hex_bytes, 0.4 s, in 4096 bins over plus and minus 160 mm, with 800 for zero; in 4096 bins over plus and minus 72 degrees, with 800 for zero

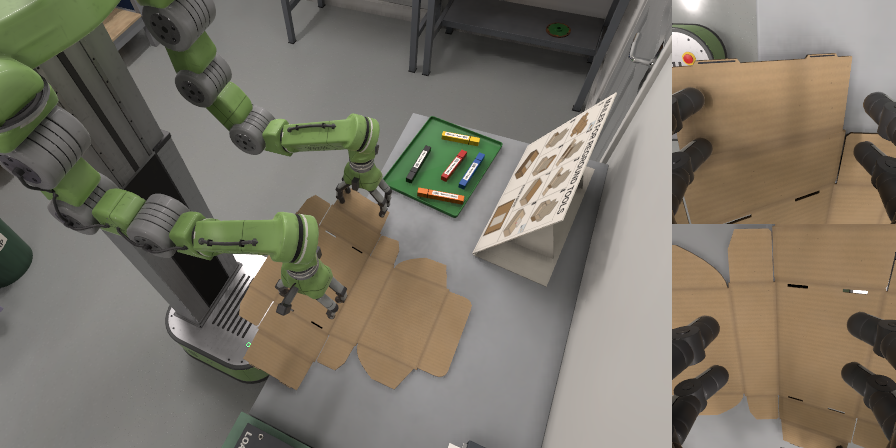R -122 892 418, 1 100 5, -90 -1 44, 79, tips 18 -48 147, 18 47 147, -18 47 147, -18 -47 146. L -12 1029 757, 0 100 -1, 90 -1 -44, 99, tips 18 57 147, 18 -58 147, -18 -57 147, -18 58 147. Base. Camera 1900, -7 83 55, 100 9 0

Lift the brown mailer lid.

9273C09178508248055F48008008008008008008008008008008008008097C5A8E80080080036B800800800800800800800800800800800800800800800
